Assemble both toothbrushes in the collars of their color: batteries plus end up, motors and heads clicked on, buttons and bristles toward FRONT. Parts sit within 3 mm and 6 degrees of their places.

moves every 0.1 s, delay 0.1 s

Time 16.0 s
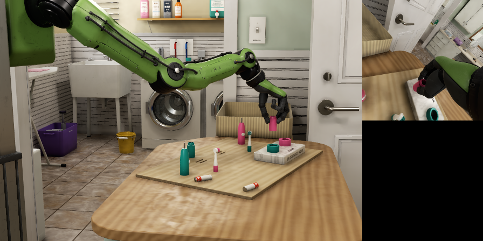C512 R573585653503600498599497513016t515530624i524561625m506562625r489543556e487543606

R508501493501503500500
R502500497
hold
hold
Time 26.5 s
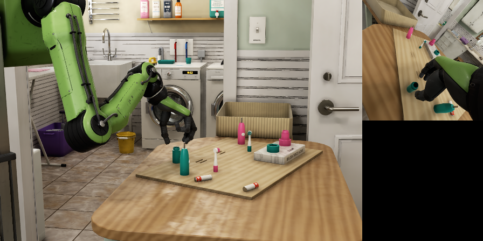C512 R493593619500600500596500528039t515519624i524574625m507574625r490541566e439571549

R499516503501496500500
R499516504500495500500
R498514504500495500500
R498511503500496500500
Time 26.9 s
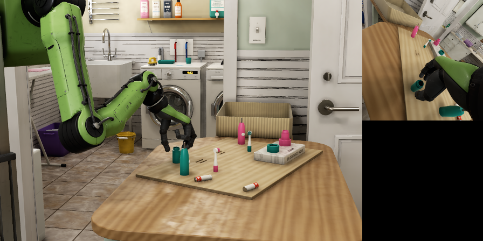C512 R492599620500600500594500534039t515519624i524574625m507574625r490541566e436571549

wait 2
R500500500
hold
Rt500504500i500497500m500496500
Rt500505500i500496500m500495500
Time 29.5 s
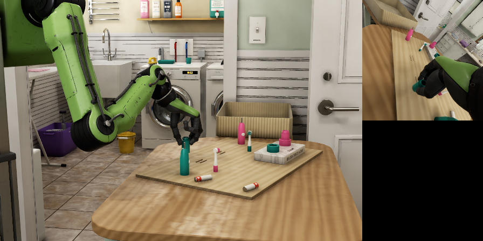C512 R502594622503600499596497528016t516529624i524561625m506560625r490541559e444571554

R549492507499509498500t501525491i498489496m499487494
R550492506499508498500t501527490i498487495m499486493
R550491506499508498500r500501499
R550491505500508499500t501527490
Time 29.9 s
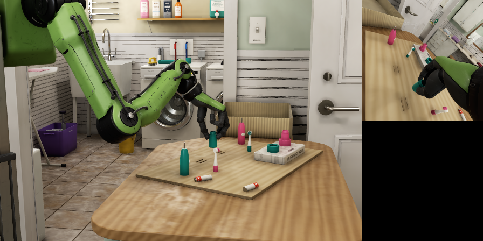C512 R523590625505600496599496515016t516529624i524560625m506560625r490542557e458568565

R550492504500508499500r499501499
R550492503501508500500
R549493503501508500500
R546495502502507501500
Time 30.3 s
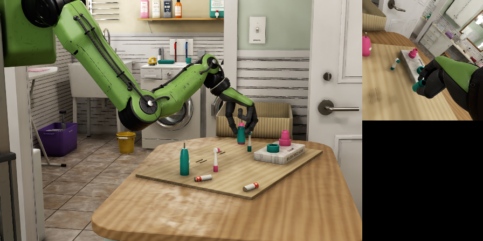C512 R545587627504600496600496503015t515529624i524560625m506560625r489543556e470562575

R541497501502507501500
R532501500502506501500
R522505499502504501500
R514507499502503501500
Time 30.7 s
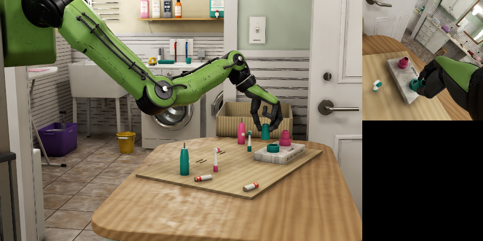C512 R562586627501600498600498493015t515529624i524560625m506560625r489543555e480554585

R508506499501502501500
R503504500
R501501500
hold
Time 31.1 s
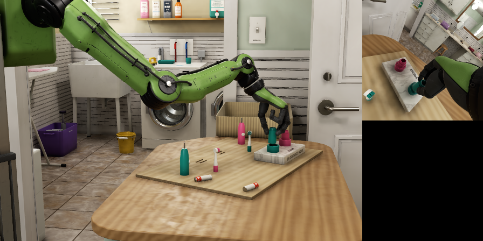C512 R567589627500600500599500490015t515529624i524560625m506560625r489543555e482551587

hold
hold
hold
R500501499499497498500
R501502499498494497500
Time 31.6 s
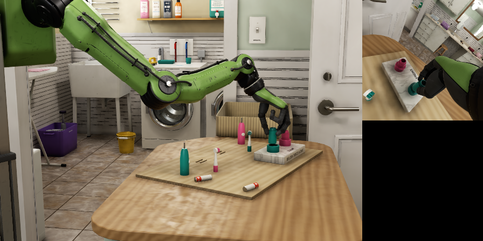C512 R567589627500600500600500490015t515529624i524560625m506560625r489543555e482551587

R501502499
R500503500499498500500
R500504501
R500503501m500485493
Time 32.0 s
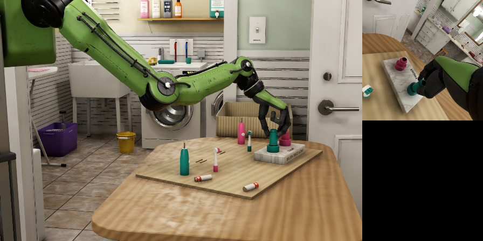C512 R567590627502600497600498496015t515529624i524560625m506560625r489543555e481552586

R500503500
R499505500
R499506500500499500500
R500505500
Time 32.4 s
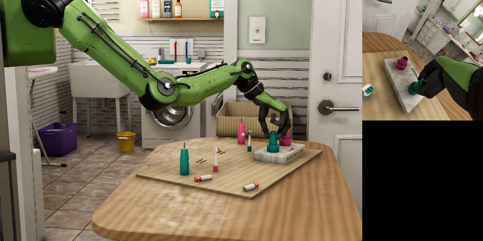C512 R567592627502600498600498496016t515529624i525560625m508560625r489543555e481552586

R500505500
R500505501
R500505500500499500500
R500504500
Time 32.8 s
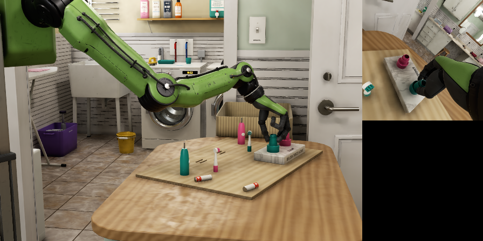C512 R567594627502600498600498497016t515529624i525560625m508560625r489543555e480553586

R499503500
hold
hold
Rt502521493i498491497m498488494
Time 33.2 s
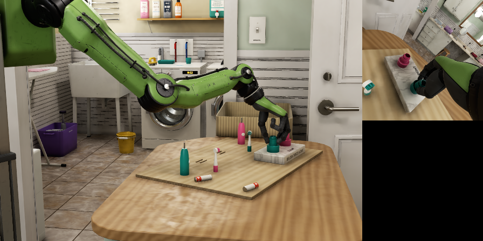C512 R567595627502600497600498498016t515529624i525560625m508560625r489543555e480553586

Rt500507498i499497499m499496498
Rt500499500i500501500m500501500
Rt500498500i500502500m501502500
Rt500497500i500503500m501503500
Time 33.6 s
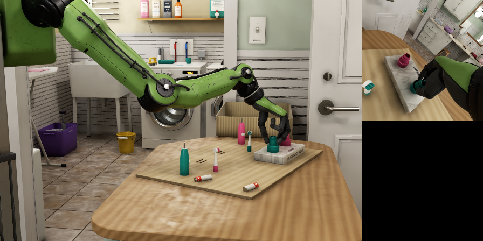C512 R567595627502600497600498498019t515527624i525561625m507562626r489543555e480553586

Rt500496500i500504500m501504500
Rt500491500i500512500m500513500r500498505
Rt500494500i499510500m499511500r501499505
Rm498507500r501499505
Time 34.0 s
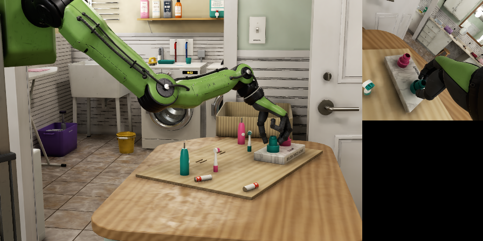C512 R567595627502600497600498498033t515521624i525569625m508570626r489541558e480553586

Rr500499506
Rr500499505
Rr500499504
R500498500
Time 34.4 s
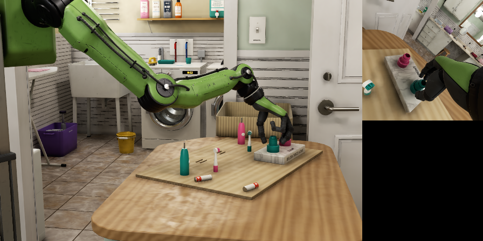C512 R567595627502600497600498498040t515519624i524574625m507574626r490540565e480553586

R500492498r500500501
R500485495499501499500t500501500
R498480491499503498500
R495478488500505498500
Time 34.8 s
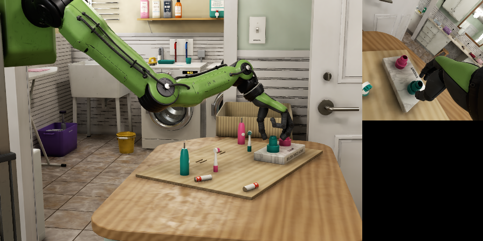C512 R567591625503600497600497496039t515519624i524574625m507574626r490540566e480553585

R490483481503510497500
R484491474505514496500
R479497469505515495500
R476500467505515495500
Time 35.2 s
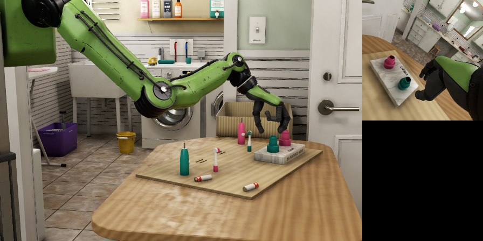C512 R562585617509600500598492480039t515520624i524574625m507574626r490540566e479555576

R474502466505516495500
R473503466505516495500
R475504469504515496500
R477504472504513496500
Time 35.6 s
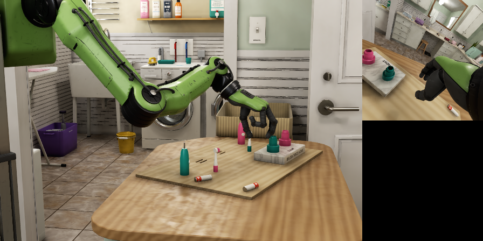C512 R550586603517598505590486458039t515520624i524574625m507574626r490540566e472556557

R481503477503511497500
R486502483502509498500
R492501491501505499500
hold
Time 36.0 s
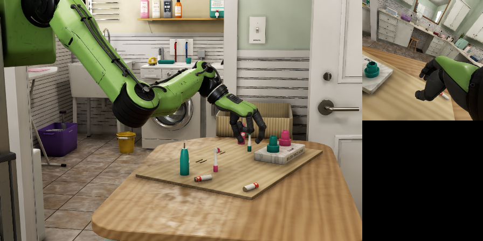C512 R543587594523597506582484444039t515520624i524574625m506574626r490540566e468554545

hold
hold
Rt500499500i500502501m500499499
Rt500492501i498510502m499490495
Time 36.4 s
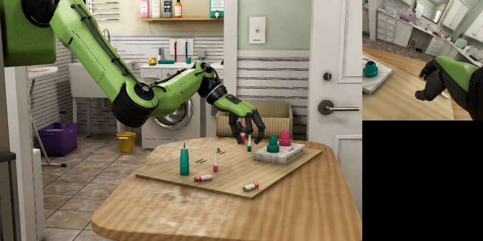C512 R543587594523597506581484444039t515520624i524574625m507574626r490540566e468554545

Rt500481501i495521501m498478479
R500500500t500473499i495527498m499472461
Rt500475498i494522497m501480456
Ri495512497m501492472
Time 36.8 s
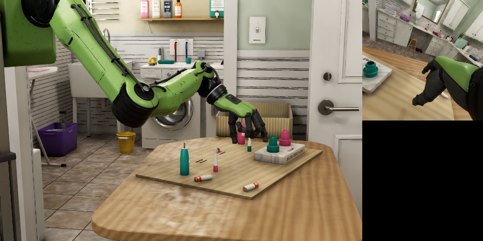C512 R543587594522597506581484444059t515499625i519598626m505547595r490540566e468554545

Ri497504499
Rm500500496
hold
R497501495500502499500t500514502i500492502
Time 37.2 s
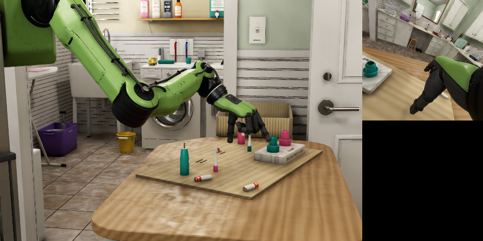C512 R543587594522597506581484444071t515488623i515605624m506544575r490540566e468554545

R492502487501505498500t500517502i500488502
R486502479501508497500t500515501i500488501
R481504473502510496500t500511500i500494499
R474506471503511495500t500511500
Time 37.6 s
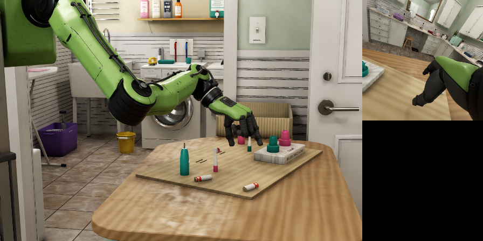C512 R539588587526596505576482437048t515504625i515591627m506544574r490540566e467551539

R467509472504512496500t500513500i500495499
R462511475506513497500t500512500i499490500
R459513478507513498500t500509500i499489500
R459514483508513499500t500508500i500490500
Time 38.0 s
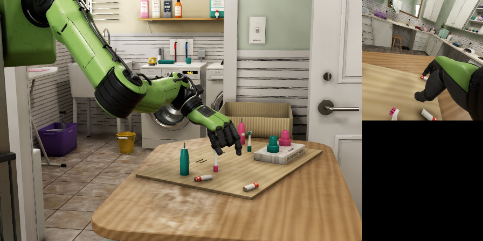C512 R524592576533594506562483423030t515518625i515583626m506544574r490540566e462544527

R462515488509512500500t500507500i500488500
R468515493509510501500t500502500i500492500
R476513498508507502500t500503500i500493500
R484511501506505502500t500503499i500495499
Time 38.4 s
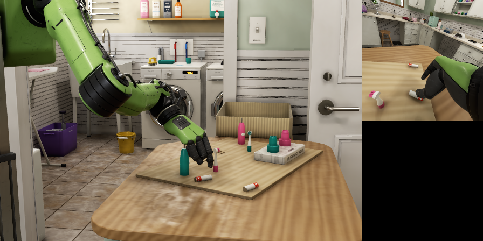C512 R509597572535593513549494413018t515524625i515571626m506543574r490540566e454543520

R490509502504504502500t501508498i501491498m500500499r500500499
R495507502503502501500t500501500i500498500m500500501r500500501
R498503501m500500501r500500501
Rr500500501
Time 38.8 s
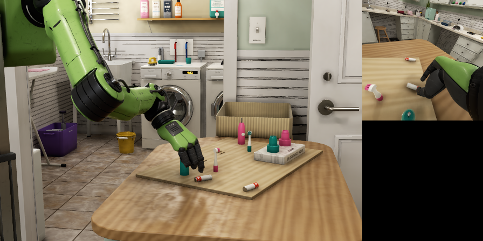C512 R506601572534592517545500411010t515529624i516566625m506543574r490540566e450545520

hold
Rt500499500
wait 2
R501508501498501503500
R501516501497501506500
R501518502497501506500
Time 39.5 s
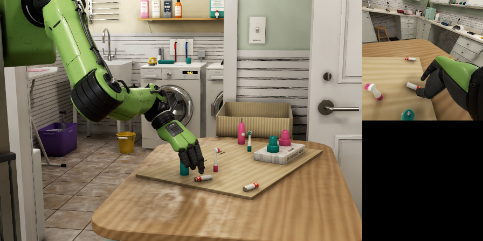C512 R506602572533593516545500411014t515526625i515568626m506543574r490540567e449547521

R501514501497500505500
R500508501498500503500
R500503500
hold
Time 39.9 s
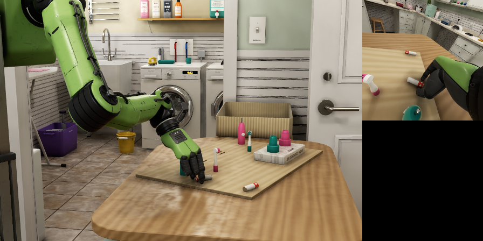C512 R506608573526596513544500410013t515527624i515568626m506543574r490540567e447552525

Ri499499499
Rt500504500i500494499
hold
Rt500504500i500496500
Rt499504500i500497500
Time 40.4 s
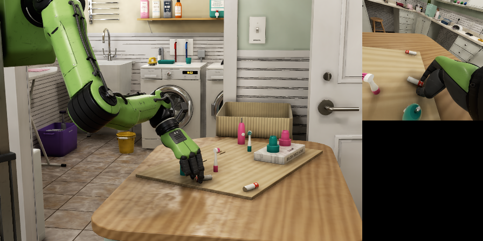C512 R505608573526596513544500410009t516529624i515564625m506543574r490540567e447553525

Rt499504500i500497500
Rt499504500i500496500
R502502497t499505500i500496500
Rt499506500i500496501
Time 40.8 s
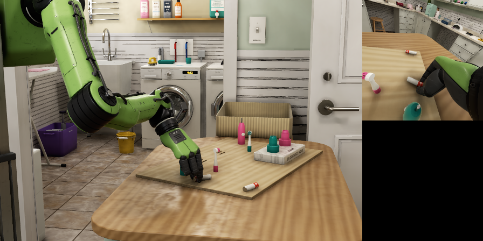C512 R505608574525596513544501410006t516531625i516561625m506543574r490540567e447553526

R502502496499500500500t499506499i500496500
Rt499503499i500499499
R503503496t500507498i501495498m500500499r500500499
Rt500512496i502491496m500500497r500500497
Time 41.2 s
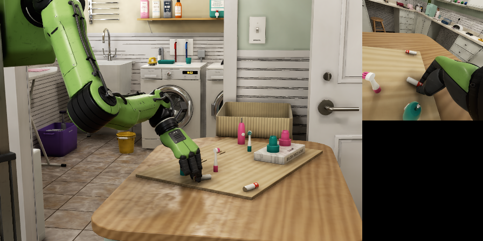C512 R505608574525596513545501410003t516532625i516558626m506543575r490540567e447553525

R502501496t501515496i502489497
R502493496498500499500t500514496m500500497r500500497
R503484497497499498500i501491497m500500497r500500497
R504480501496494498500t501511497i501491497m500500497r500500497
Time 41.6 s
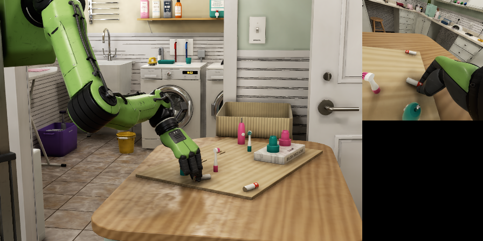C512 R505607573526596512544500410001t515534625i516557626m506543572r490540564e447552525

R506481504494490500500t501507498i500494498m500500497r500500497
R510482506492487501500t502506498i501496498m500500497r500500497
R514482508492485501500m500500497r500501498
R516484510492483501500i501495498
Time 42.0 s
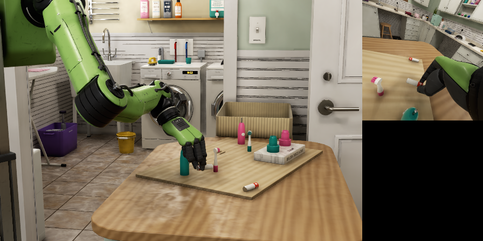C512 R508599574525597507556492417002t515534625i516558626m506544568r490540560e452549524

R517485511492483501500t501505499r500501500
R518485512492483501500
R518486513492483500500
R518488513492483500500
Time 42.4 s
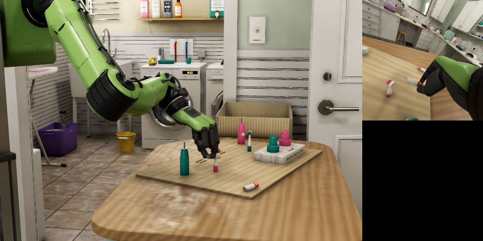C512 R515592578522598501575484435002t516533625i516558625m506544566r490541559e458546525

R519488514492484500500
R518489514492484500500
R518489515492483500500
R518490516492483500500
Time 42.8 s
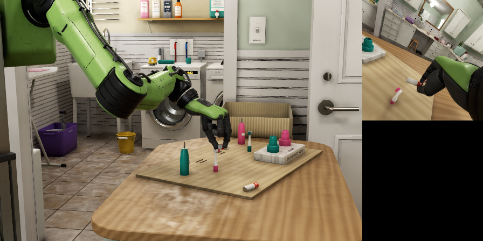C512 R523587584521598495588479458002t516533625i516558625m506544566r490541559e462545528

R517491516492483499500
R517491517492483499500
R517491517492483498500
R516492518493483498500
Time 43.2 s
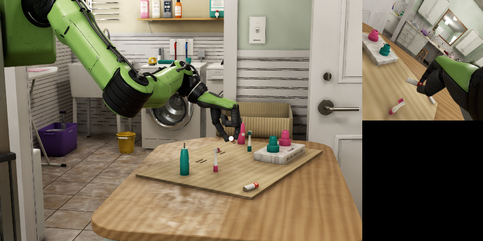C512 R531583590523597488595475484002t516533625i516558625m506544566r490541559e466545531

R516492518492484498500
R516493518492484497500
R516493518492484497500
R516493519492484496500
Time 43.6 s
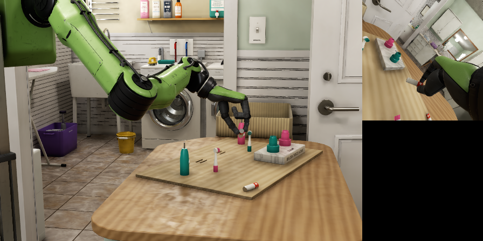C512 R539580597529594483595472511002t516533625i516558625m506544566r490541559e468548536

R516494520492484496500
R516494519491484495500
R515494520491484494500t501507498m500500501
R516495520491484494500t501506499
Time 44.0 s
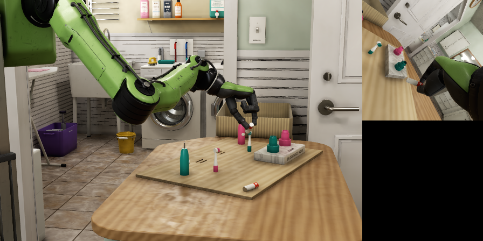C512 R546577605539590479588471537002t516533625i516558625m506544566r490541559e469551542

R516496521491485494500t502507498i501494498m500501500
R516496521491485493500t502508498i501493498m500501499r500501499
R515497522491486492500t502510497i501491497m500501498r500501498
R515497522491486492500t501510497i501490497m500500497
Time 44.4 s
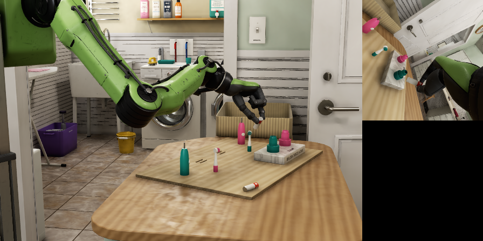C512 R554575614551583478575470560002t516534625i516558625m506544566r490542559e470555550

R516497522491486491500t501511496i501489496r500501498
R516498522490487491500t501512496i502489496m500500498
R515499523490488491500
R515499524490488490500t501510497i501491497
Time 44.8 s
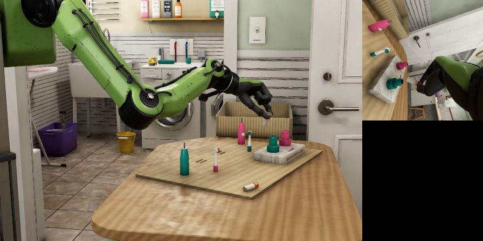C512 R562574623565573478557472577002t516534624i516557625m506545564r490543556e471558560

R515500524490488489500t501511497i501490497
R515501523490489489500t501512496
R514502523490489489500t501511497
R514504523489490488500t501509497i502491497
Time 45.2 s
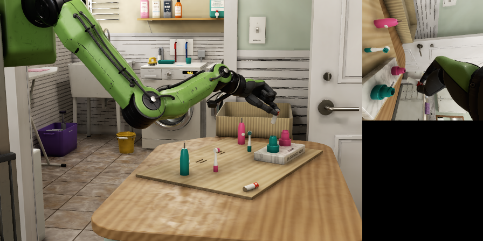C512 R569573633578559480539479590002t516534624i516558625m506545563r490543556e471560571

R513505522489490488500t500508498i501492497
R511507520490491489500t500507498i501493497
R509510517490492489500t500505499i500495499m500500501r500499501
R506512512491494491500m500499502r500499502
